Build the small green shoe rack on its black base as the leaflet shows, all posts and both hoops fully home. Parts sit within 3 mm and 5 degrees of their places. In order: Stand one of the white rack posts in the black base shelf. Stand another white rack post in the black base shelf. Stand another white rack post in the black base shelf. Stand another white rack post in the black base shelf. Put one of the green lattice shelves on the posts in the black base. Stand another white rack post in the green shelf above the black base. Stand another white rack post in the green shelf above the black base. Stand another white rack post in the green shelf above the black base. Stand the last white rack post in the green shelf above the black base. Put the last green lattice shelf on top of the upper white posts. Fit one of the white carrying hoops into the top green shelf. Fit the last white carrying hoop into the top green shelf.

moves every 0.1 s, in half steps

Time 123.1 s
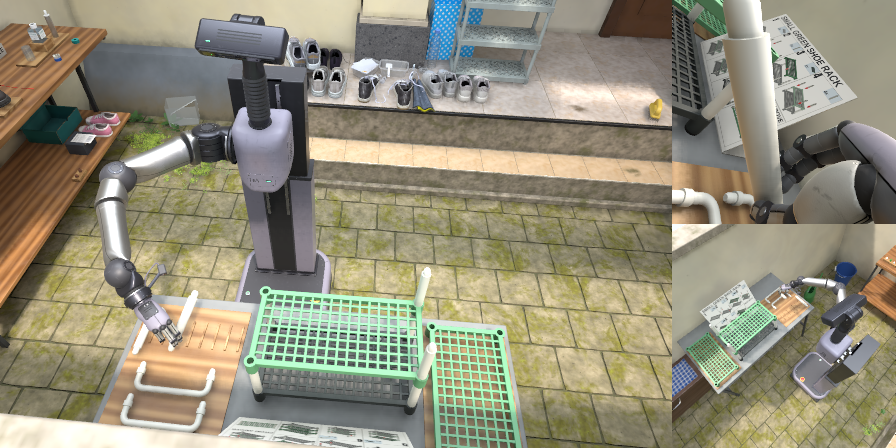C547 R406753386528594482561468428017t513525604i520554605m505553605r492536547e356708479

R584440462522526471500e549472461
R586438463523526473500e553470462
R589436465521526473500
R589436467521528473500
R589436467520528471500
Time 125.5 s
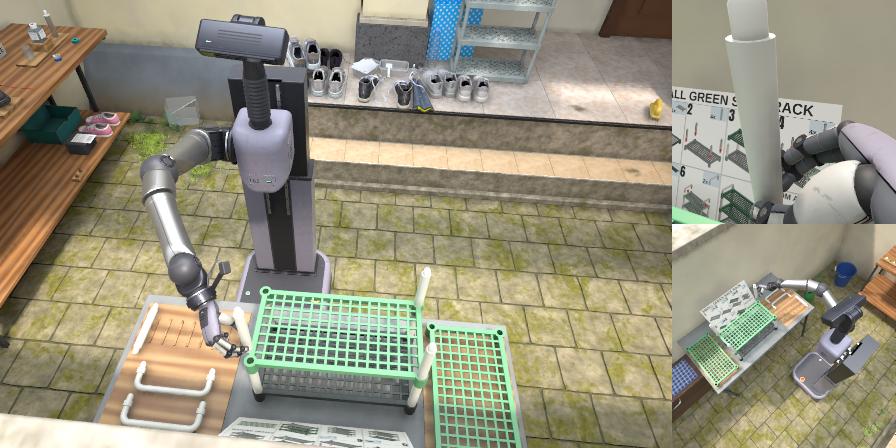C547 R454723368576564490487500401017t512525604i520554605m506554605r492536547e393688464

hold
hold
R500518502502502502500
R500538502505504503500
R500550502507506505500
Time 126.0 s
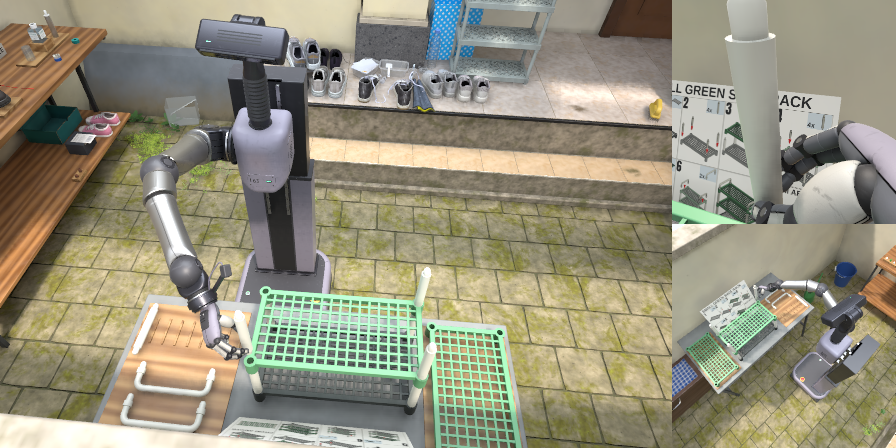C547 R454727368576565490485502401017t512525604i520554605m506554605r492536547e393689464

R500546502507504505500t502507498
R500536502
R500528502
R500522502
R500518502
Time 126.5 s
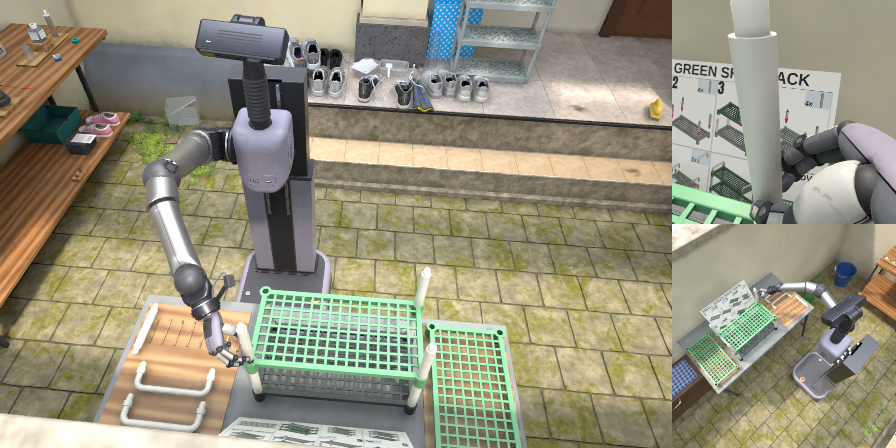C547 R453735368575566490484504401017t513525604i520554605m506554605r492536547e394691463

R500516502
R502516502
R502520502500502500500
R503524503
R501518504
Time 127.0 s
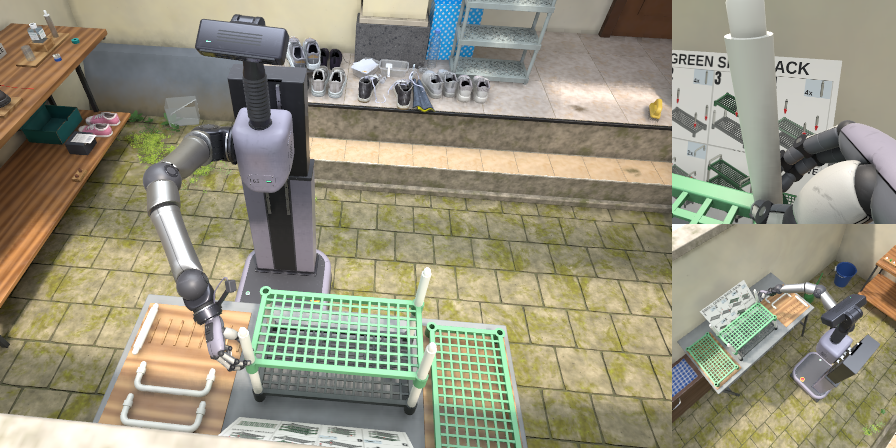C547 R454740368574566490483504402017t513525604i520554605m506554605r492536547e394693462

hold
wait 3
Rt500504499i499498499m500498499
R502500502500502500500t499500500i500499500m500499500
R502500502500504500500t500498500i500501500m500502500
R502500502500504500500t500497500i500503500m500503500
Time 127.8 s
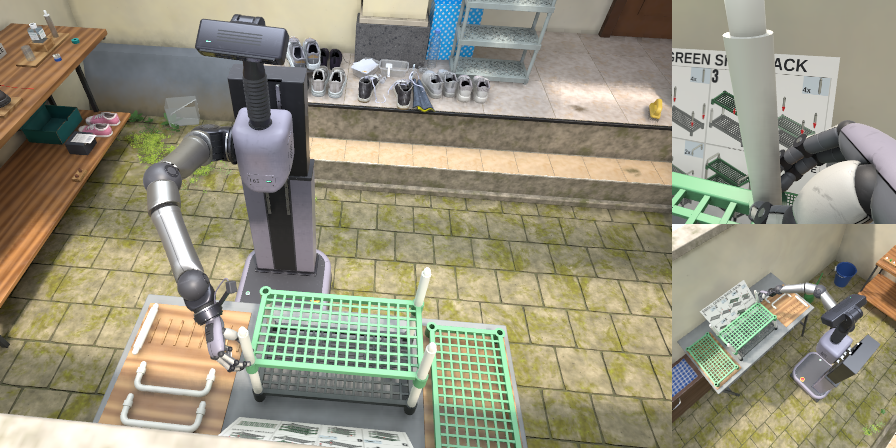C547 R453741368574566489482504402019t513523604i520555605m506555605r492536547e394693462

R503500503500504500500t500496500i500504500m500505500
R498498502500504500500t500495500i500506500m500508500r500499502
R480494504t500495500m499508501r500499504
R460490506498500502500r500499504
R451490509492490510500m500501500r500499505
